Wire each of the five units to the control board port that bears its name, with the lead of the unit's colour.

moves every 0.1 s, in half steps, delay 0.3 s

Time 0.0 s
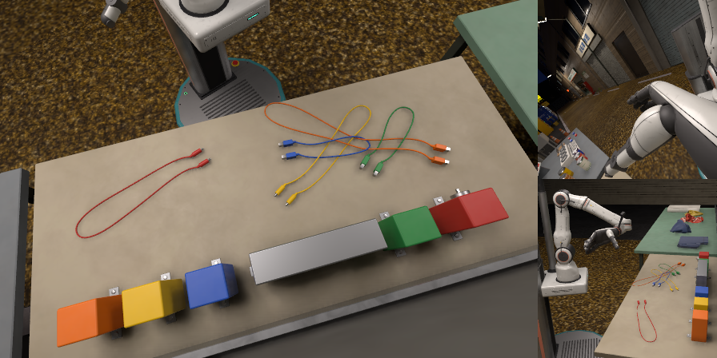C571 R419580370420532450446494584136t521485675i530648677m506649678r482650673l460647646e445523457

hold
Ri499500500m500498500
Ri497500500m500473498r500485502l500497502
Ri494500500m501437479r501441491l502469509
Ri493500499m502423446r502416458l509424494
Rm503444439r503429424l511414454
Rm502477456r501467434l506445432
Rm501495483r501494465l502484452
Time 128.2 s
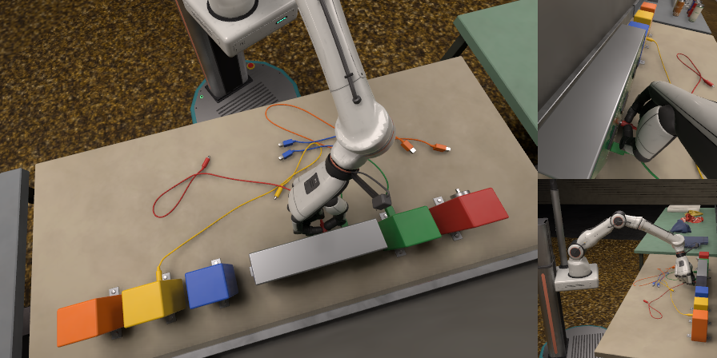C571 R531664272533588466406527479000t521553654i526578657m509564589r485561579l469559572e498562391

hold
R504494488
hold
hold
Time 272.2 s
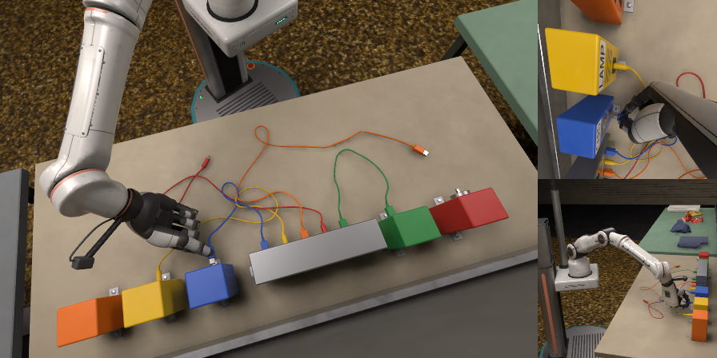C571 R461656261588541475459591503000t534574669i532602683m509562605r486557594l470556585e445576379

R498496501
R500496496500500496500
R499498491502500492500
R499500491
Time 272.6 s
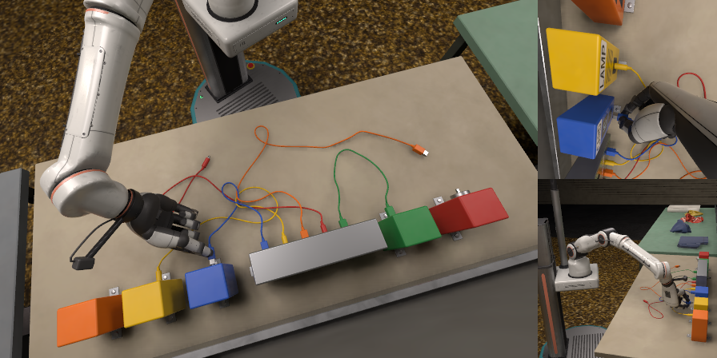C571 R461656261588540475459591502000t534574669i532602683m509562605r486557594l470556585e445575379

R501498494500498496500
R501496497501500490500
R498498497502500487500
R501498497498500497500
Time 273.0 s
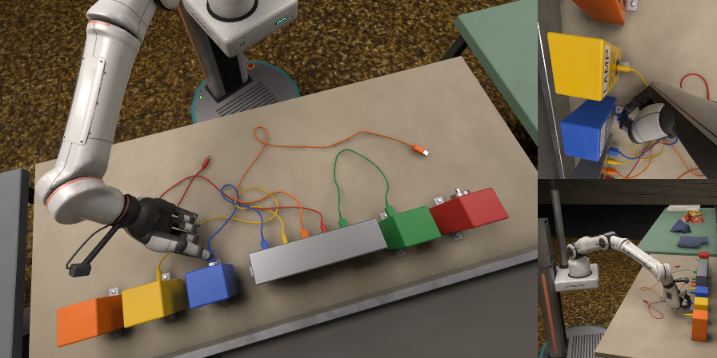C571 R461656259590537476463593503000t534574669i532602683m509562605r486557594l470556585e444581377

R506496499495500510500
R510492501493500519500
R510492501494500518500
R504496500500500504500
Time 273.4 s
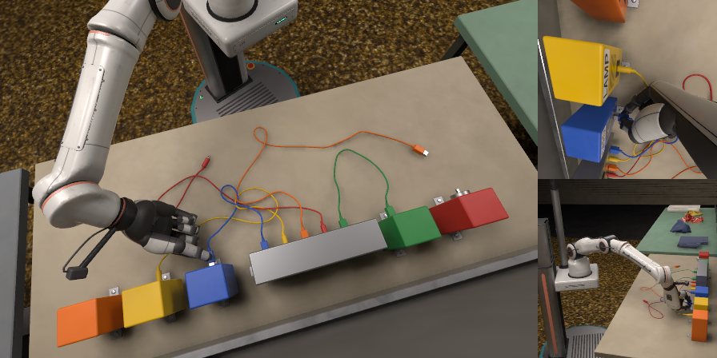C571 R461656258590536475464593503000t533574669i532602683m509562605r486557594l470556585e443583376

R499498498502500492500
R497500499501500490500
hold
hold
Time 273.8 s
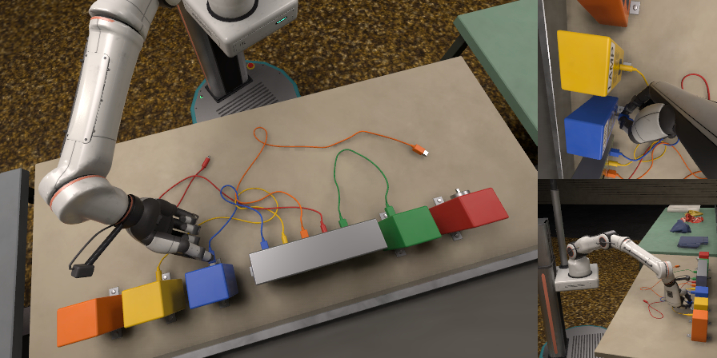C571 R462656258589539475460592503000t533574669i532602683m509562605r486557594l470556585e445581377

R504496500499504506500
R507496500496506509500
R507498503494504501500
R502500499495502491500
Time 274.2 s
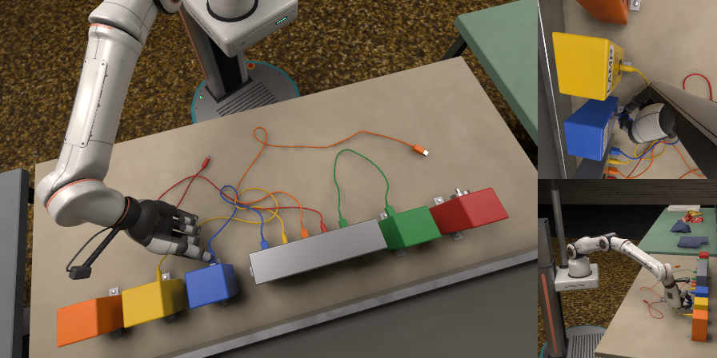C571 R461656258589538475462592503000t533574669i532602683m509562605r486557594l470556585e444582376

R499498494502496487500
R500496493507492489500
R503494493509496499500
R509492495505500509500
